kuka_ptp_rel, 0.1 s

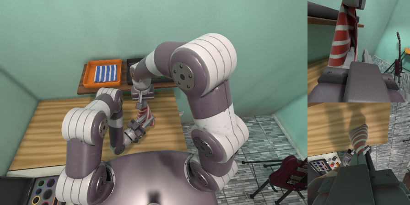R joints -32 20 6 111 0 41 32, 380 6 1170, 4 2 -100, 0 -100 -2, 5. L joints -13 52 54 103 -42 -115 -19, 365 -17 1059, 64 -77 3, -77 -64 0, 27. Torso joints 863. Base. Head -6 56. Camera 13 -7 1727, 55 -6 -83, -10 -99 0

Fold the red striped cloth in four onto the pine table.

R: GRIP(3.0)
